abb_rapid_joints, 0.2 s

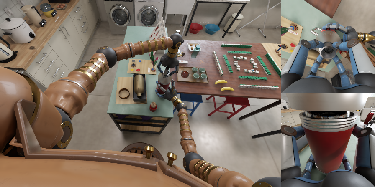R joints 21 5 -31 69 102 -33 28, 752 -3 89, 74 66 -15, 39 -60 -70, 145, tips 0 -84 179, 78 4 179, 5 80 179, -81 -4 179. L joints 17 67 -83 75 66 -91 143, 750 -5 268, -1 0 -100, -7 -100 0, 50, tips 0 34 178, 34 0 178, 0 -35 178, -34 0 177. Torso joints 553. Base. Head 16 59. Camera 102 19 981, 49 14 -86, 28 -96 0
T_ROB_R: MoveAbsJ [20.6,5.4,-30.7,69.1,102.4,-32.7,28.0], vmax, fine, tool0;
T_ROB_R: g_MoveTo 145.2;
T_ROB_R: Set_thumb [0.0,-84.4,178.7];
T_ROB_R: Set_index [78.0,3.7,179.0];
T_ROB_R: Set_middle [5.0,80.4,178.9];
T_ROB_R: Set_ring [-80.5,-4.3,178.8];
T_ROB_L: MoveAbsJ [16.7,67.4,-82.7,75.5,66.4,-91.0,143.2], vmax, fine, tool0;
T_ROB_L: g_MoveTo 50.0;
T_ROB_L: Set_thumb [0.0,34.3,178.0];
T_ROB_L: Set_index [33.8,0.3,178.0];
T_ROB_L: Set_middle [0.4,-35.3,178.4];
T_ROB_L: Set_ring [-33.5,-0.4,177.4];
Set_torso [553.1];
Set_base [0.0,0.0,0.0];
Set_head [16.4,59.4];

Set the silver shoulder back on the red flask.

T_ROB_R: MoveAbsJ [20.4,5.5,-30.5,68.7,104.0,-33.0,26.3], vmax, fine, tool0;
T_ROB_R: g_MoveTo 130.4;
T_ROB_R: Set_thumb [2.0,-68.6,179.8];
T_ROB_R: Set_index [52.0,-15.1,176.0];
T_ROB_R: Set_middle [-14.8,53.5,175.9];
T_ROB_R: Set_ring [-54.5,14.8,175.9];
T_ROB_L: MoveAbsJ [16.6,67.1,-82.9,75.0,66.0,-90.7,143.0], vmax, fine, tool0;
T_ROB_L: g_MoveTo 35.3;
T_ROB_L: Set_thumb [0.0,14.8,168.5];
T_ROB_L: Set_index [6.6,-0.5,164.3];
T_ROB_L: Set_middle [0.4,-4.3,161.4];
T_ROB_L: Set_ring [-8.5,-0.4,165.4];
Set_base [-0.1,0.1,0.0];
